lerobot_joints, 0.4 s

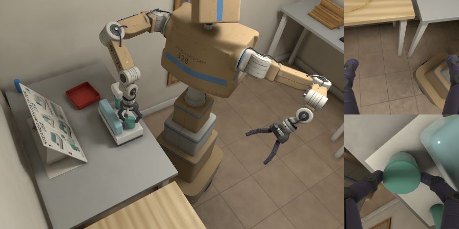R joints 103 13 -126 95 -56 10 -125, 395 -169 119, 0 0 -100, 44 -90 0, 50, tips 0 -33 146, 0 33 147. L joints 116 120 -95 126 -74 21 163, 270 451 269, 53 -42 -73, -54 -84 9, 126, tips 0 75 146, 0 -74 147. Torso joints 567. Base. Camera 1117 474 1320, -56 -31 -76, -56 83 7
{"right_j1.pos": 103.2, "right_j2.pos": 13.2, "right_j3.pos": -125.6, "right_j4.pos": 94.8, "right_j5.pos": -56.4, "right_j6.pos": 9.6, "right_j7.pos": -125.2, "right_grip.pos": 40, "right_thumb_x.pos": 0.0, "right_thumb_y.pos": -33.4, "right_thumb_z.pos": 145.9, "right_index_x.pos": 0.0, "right_index_y.pos": 33.1, "right_index_z.pos": 146.6, "left_j1.pos": 116.3, "left_j2.pos": 120.5, "left_j3.pos": -94.7, "left_j4.pos": 126.3, "left_j5.pos": -73.6, "left_j6.pos": 21.2, "left_j7.pos": 162.6, "left_grip.pos": 100, "left_thumb_x.pos": 0.0, "left_thumb_y.pos": 74.6, "left_thumb_z.pos": 146.0, "left_index_x.pos": 0.0, "left_index_y.pos": -74.1, "left_index_z.pos": 146.5, "t1.pos": 566.9, "forward.pos": 0.0, "left.pos": 0.0, "turn_left.pos": 0.0}

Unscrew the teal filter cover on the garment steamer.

{"right_j1.pos": 103.5, "right_j2.pos": 12.9, "right_j3.pos": -125.7, "right_j4.pos": 94.4, "right_j5.pos": -56.6, "right_j6.pos": 10.2, "right_j7.pos": -126.3, "right_grip.pos": 28, "right_thumb_x.pos": 0.0, "right_thumb_y.pos": -28.7, "right_thumb_z.pos": 144.9, "right_index_x.pos": 0.0, "right_index_y.pos": 26.1, "right_index_z.pos": 145.6, "left_j1.pos": 116.3, "left_j2.pos": 120.5, "left_j3.pos": -94.7, "left_j4.pos": 126.2, "left_j5.pos": -73.5, "left_j6.pos": 21.1, "left_j7.pos": 162.6, "left_grip.pos": 100, "left_thumb_x.pos": 0.0, "left_thumb_y.pos": 74.6, "left_thumb_z.pos": 146.0, "left_index_x.pos": 0.0, "left_index_y.pos": -74.1, "left_index_z.pos": 146.5, "t1.pos": 567.0, "forward.pos": -0.1, "left.pos": 0.1, "turn_left.pos": 0.0}
